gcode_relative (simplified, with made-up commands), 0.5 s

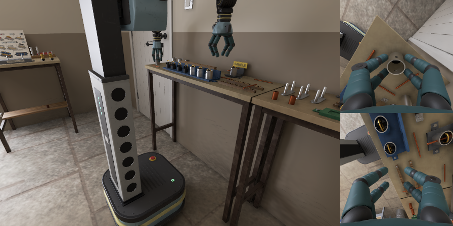R 384 -173 961, 0 1 -100, 94 -33 -1, 32, tips 19 -24 131, 19 24 131, -19 24 131, -19 -24 131. L 421 468 858, 1 0 -100, 77 64 0, 33, tips 19 25 131, 19 -25 131, -19 -25 131, -19 24 131. Base. Camera -314 -755 1063, 51 74 -43, 82 -57 -1

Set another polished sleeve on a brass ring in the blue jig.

T1 G91 G1 X0.0 Y0.0 Z0.0 A0.0 B0.0 C0.0 S32.1
T2 G91 G1 X0.0 Y0.0 Z0.0 A0.0 B0.0 C0.0 S20.9
T2 M100 (thumb) 0.0 -7.4 0.1
T2 M100 (index) 0.0 6.9 0.0
T2 M100 (middle) 0.0 7.9 0.1
T2 M100 (ring) 0.0 -8.2 0.1
